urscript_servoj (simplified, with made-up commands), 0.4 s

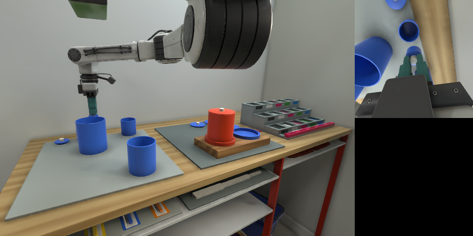R joints 10 92 -95 80 93 -85 -18, 910 244 131, 0 0 -100, 100 -4 0, 15. Torso joints 453. Base. Camera 58 180 316, 90 -34 -26, -35 -94 2
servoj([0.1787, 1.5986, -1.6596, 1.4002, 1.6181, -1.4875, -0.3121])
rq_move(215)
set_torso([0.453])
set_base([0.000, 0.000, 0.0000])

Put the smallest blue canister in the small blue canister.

servoj([0.0595, 1.5908, -1.6820, 1.2940, 1.6208, -1.4707, -0.2031])
rq_move(255)
set_torso([0.451])
set_base([0.000, 0.000, -0.0001])
